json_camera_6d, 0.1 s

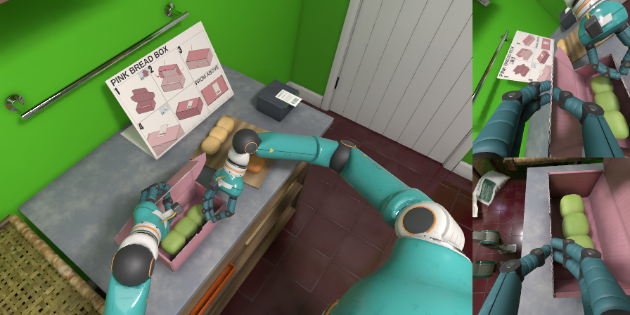R -64 164 939, -38 86 33, -79 -49 37, 0, tips 0 -7 145, 12 7 146, -12 7 146. L -174 86 809, 4 -45 89, 52 77 36, 0, tips 0 8 144, 12 -6 146, -12 -6 146. Base. Camera 916, 0 -61 -79
{"right": {"position": [-0.064, 0.164, 0.939], "rotation": [-0.477, 0.119, -0.871, -0.791, -0.489, 0.367], "gripper": 0.000, "thumb": [0.000, -0.007, 0.145], "index": [0.012, 0.007, 0.146], "middle": [-0.012, 0.007, 0.146]}, "left": {"position": [-0.174, 0.086, 0.809], "rotation": [0.852, -0.450, -0.268, 0.522, 0.772, 0.363], "gripper": 0.000, "thumb": [0.000, 0.008, 0.144], "index": [0.012, -0.006, 0.146], "middle": [-0.012, -0.006, 0.146]}, "base": [0.000, 0.000, 0.000]}

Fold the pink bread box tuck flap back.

{"right": {"position": [-0.064, 0.164, 0.939], "rotation": [-0.478, 0.119, -0.871, -0.791, -0.488, 0.368], "gripper": 0.000, "thumb": [0.000, 0.003, 0.139], "index": [0.012, -0.002, 0.142], "middle": [-0.012, -0.001, 0.142]}, "left": {"position": [-0.168, 0.099, 0.821], "rotation": [0.892, -0.389, -0.231, 0.452, 0.775, 0.441], "gripper": 0.000, "thumb": [0.000, -0.003, 0.140], "index": [0.012, 0.005, 0.141], "middle": [-0.012, 0.004, 0.142]}, "base": [0.000, 0.000, 0.000]}
